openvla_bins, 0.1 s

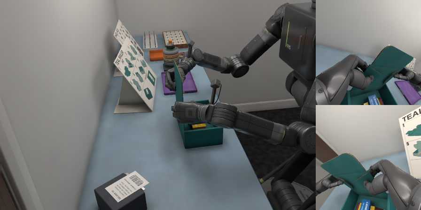R 78 -76 1235, 9 77 -63, -99 10 -2, 3, tips 16 37 122, 23 54 124, 4 55 124, -10 43 56, -22 42 51. L 92 0 1102, -5 -12 99, 100 -5 5, 1, tips 18 -37 122, 22 -53 125, 6 -53 124, -12 -53 120, -28 -51 109. Base. Camera 1617, -8 -87 -48

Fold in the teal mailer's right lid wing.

129 128 128 128 128 128 12 128 128 128 128 128 128 128 128 128 128 128 128 128 128 128 128 128 128 128 128 128 0 128 128 128 128 128 128 128 128 128 128 128 128 128 128 128 128 128 128
